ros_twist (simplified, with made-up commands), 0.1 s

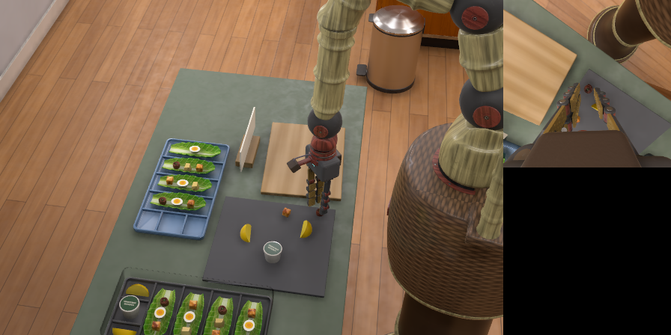R 384 -2 910, -1 0 -100, -74 68 0, 29. Base. Camera 47 1314 2316, 27 -67 -69, -93 -37 -1

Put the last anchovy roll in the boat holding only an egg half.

twist: {linear: {x: -0.003, y: -0.003, z: -0.040}, angular: {x: 0.00, y: 0.00, z: 0.00}}
gripper: {position: 0.030}
cmd_vel: {linear: {x: 0.000, y: 0.000}, angular: {z: 0.00}}
